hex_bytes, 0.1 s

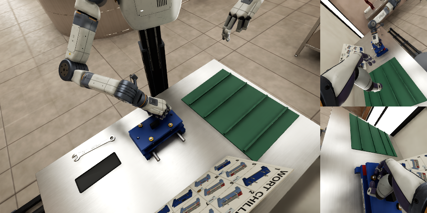R -74 662 419, -1 100 -1, 100 1 4, 13, tips 17 27 106, 17 67 108, 7 43 71, -10 40 63, -22 40 55. L 244 398 609, 0 100 0, 78 0 63, 70, tips 15 -5 125, 24 -89 125, 6 -89 125, -10 -40 66, -22 -40 59. Base. Camera 745, -9 82 57, 99 10 0

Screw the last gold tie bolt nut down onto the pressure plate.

80180A802802810577DED8008008008008008008008008008017FE80C80080080080080080080080080044A800800800800800800800800800800800800800800800800800800
